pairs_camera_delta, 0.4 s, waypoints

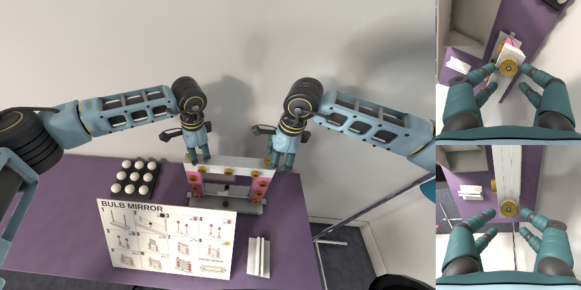R 175 42 559, -1 62 78, 13 -77 62, 38, tips 19 -27 131, 19 27 131, -19 27 131, -19 -27 131. L -65 27 592, 0 62 79, -34 -74 58, 39, tips 19 27 131, 19 -28 131, -19 -27 131, -19 27 131. Base. Head -2 52. Camera 1546, 0 -61 -79

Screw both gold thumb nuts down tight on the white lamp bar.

R: position x=-2 y=-8 z=+11 rotation rx=+0.1 ry=-24.9 rz=-31.6 grip=+1 thumb thumb_x=+0 thumb_y=+0 thumb_z=+0 index index_x=+0 index_y=+1 index_z=+0 middle middle_x=+0 middle_y=+1 middle_z=+0 ring ring_x=+0 ring_y=+0 ring_z=+0 | L: position x=-7 y=-5 z=+7 rotation rx=-0.2 ry=-21.1 rz=-27.1 grip=-1 thumb thumb_x=+0 thumb_y=+1 thumb_z=+0 index index_x=+0 index_y=+0 index_z=+0 middle middle_x=+0 middle_y=+0 middle_z=-1 ring ring_x=+0 ring_y=-1 ring_z=+0 | base forward=+0 left=+0 turn_left=+0.0
